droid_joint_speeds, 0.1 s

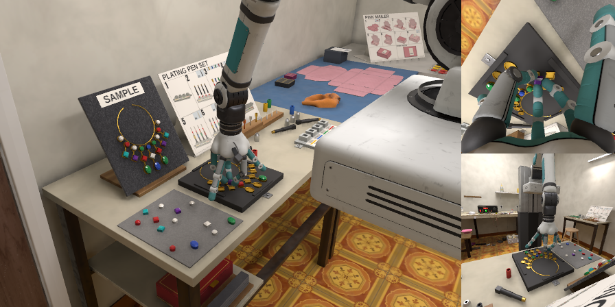R joints 16 67 87 1 25 -14, 588 -152 797, 0 1 -100, 100 -6 0, 14, tips 0 -15 147, 106 -34 135, 9 12 147, -10 13 147, -104 -34 137. Torso joints 832. Base. Camera -3 551 1371, 57 -68 -47, -77 -64 0

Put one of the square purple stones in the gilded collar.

[0.01, 0.05, -0.05, -0.11, 0.00, -0.32, 1.00, 0.000, 0.000, 0.000, 0.000, 0.000, 0.000, 0.000, 0.000, 0.000, 0.000, 0.000, 0.000, 0.000, 0.000, 0.000, 0.000, 0.000, 0.000, 0.00]
